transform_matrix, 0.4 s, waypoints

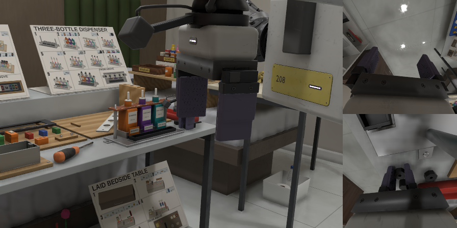R 102 -589 14, 0 0 -100, 42 -91 0, 23. L 506 347 294, 0 0 -100, 0 -100 0, 94. Base. Camera 719 740 400, -37 -90 -23, -93 38 4
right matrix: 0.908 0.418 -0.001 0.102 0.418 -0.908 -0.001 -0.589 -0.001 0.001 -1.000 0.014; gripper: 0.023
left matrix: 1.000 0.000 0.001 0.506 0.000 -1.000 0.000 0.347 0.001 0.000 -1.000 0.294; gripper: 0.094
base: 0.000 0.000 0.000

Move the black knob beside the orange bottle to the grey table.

right matrix: 0.909 0.418 -0.001 0.102 0.418 -0.909 -0.002 -0.589 -0.002 0.001 -1.000 0.014; gripper: 0.033
left matrix: 1.000 0.000 0.000 0.506 0.000 -1.000 0.000 0.347 0.000 0.000 -1.000 0.294
